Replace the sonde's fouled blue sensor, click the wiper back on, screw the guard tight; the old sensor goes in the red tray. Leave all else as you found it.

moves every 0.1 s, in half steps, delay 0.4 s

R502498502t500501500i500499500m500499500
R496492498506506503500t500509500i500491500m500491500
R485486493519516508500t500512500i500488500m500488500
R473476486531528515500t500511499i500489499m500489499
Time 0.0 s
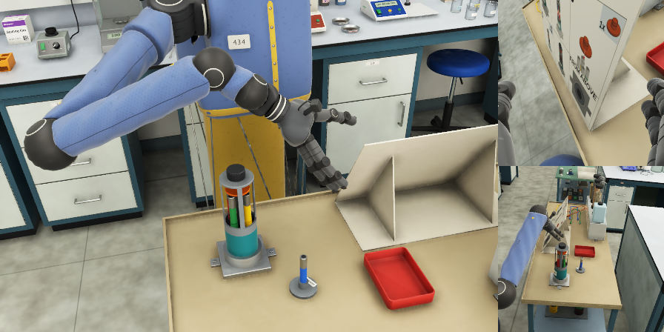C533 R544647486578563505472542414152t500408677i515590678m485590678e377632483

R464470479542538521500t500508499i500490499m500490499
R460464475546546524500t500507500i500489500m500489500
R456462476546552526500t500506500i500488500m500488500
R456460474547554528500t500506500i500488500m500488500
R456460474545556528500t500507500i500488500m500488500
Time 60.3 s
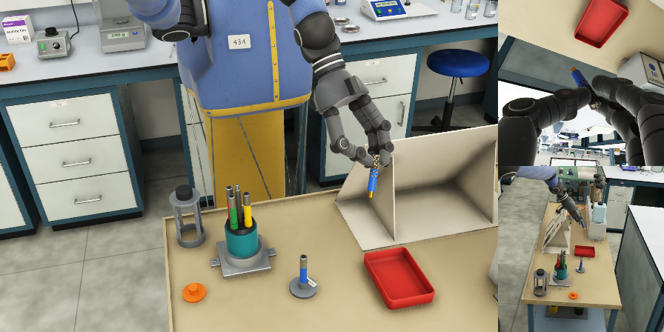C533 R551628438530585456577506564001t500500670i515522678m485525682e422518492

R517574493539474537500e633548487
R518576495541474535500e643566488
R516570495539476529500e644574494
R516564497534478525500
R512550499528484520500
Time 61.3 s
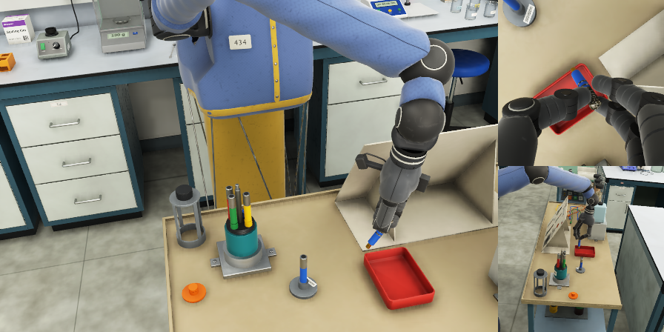C533 R558663436487598518544489589001t500500670i515522678m485525682e485542489

hold
hold
hold
R500500504
hold
R500498502
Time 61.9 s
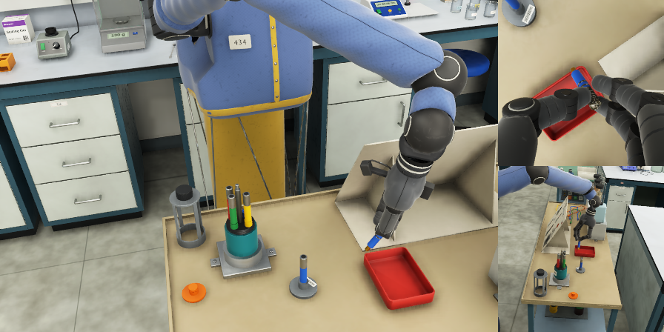C533 R558663436485597519543489590001t500500670i515522678m485525682e488543490

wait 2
R496504498507502487500
R492508495516504477500
R485512489522506470500
R489512489522506470500
R489516491520506472500
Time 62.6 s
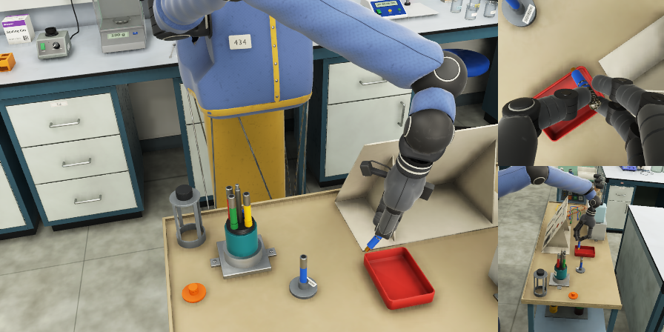C533 R558664436486597520543488590001t500500670i515522678m485525682e485544489

R494520495516504477500
R496528498509502485500
R500534500503502494500
R506532496502500498500
R511528489
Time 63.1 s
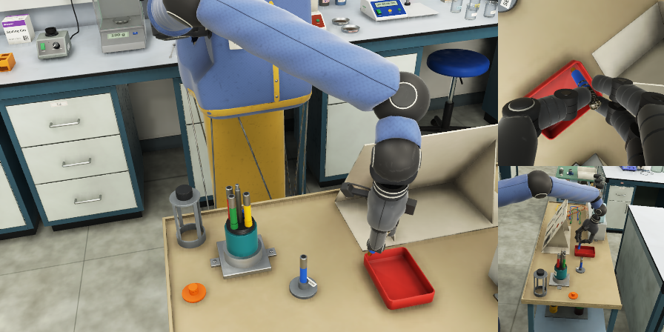C533 R556668433511592537541462583001t500500670i515522678m485525682e465555477

R519522482
R522518478
R522518476
R520522476
R516524479
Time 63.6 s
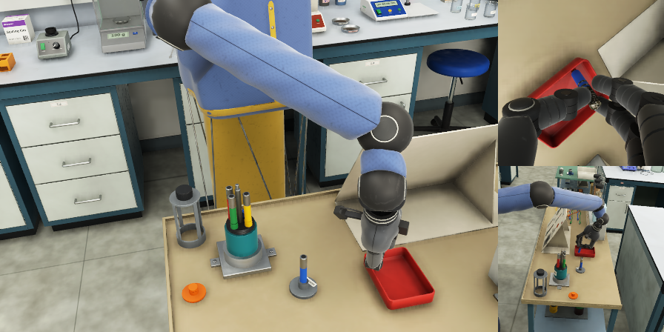C533 R557677431515590540539458582001t500500670i515522678m485525682e467563476

R515528485
R511526489t500480510i500498500
R509524493t500473511
R506518498t500471510m500477491
R502506502t500479505i499496499m502489495
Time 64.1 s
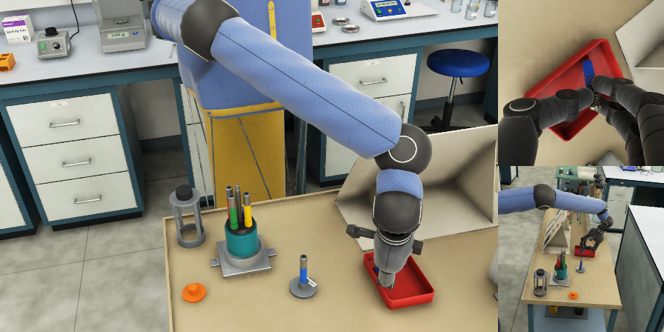C533 R562683423515590540539457581000t500503668i515524678m485525682e479570478

Rt500497501i500501500m500490496
Rt500510499i500501500m500490497
Rm500490497
Rt500488501m500512503
Rt500483499m500512500
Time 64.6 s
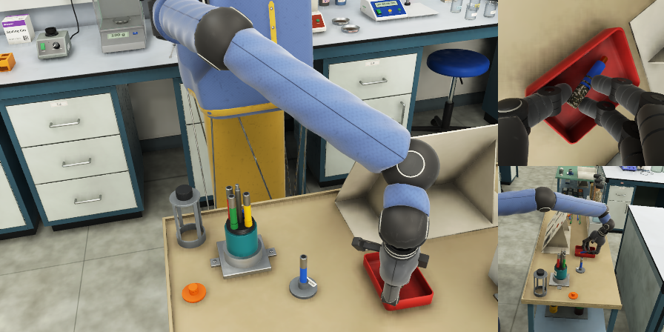C533 R563686422515591540539458582016t500475679i515520678m485506676e482572478

Rt500486498m500509499
Rt500485498m500512500
Rt500480499m500505501
Rt500476501
Rt500480503m500499501
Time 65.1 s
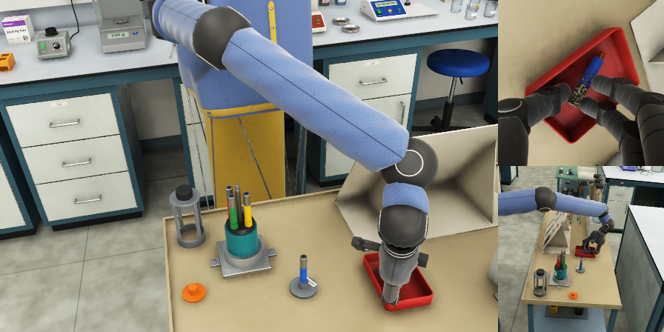C533 R563686422515591539539458582023t500472678i515522678m485514677e481572478

Rt500492505
Rt500499505
hold
hold
hold
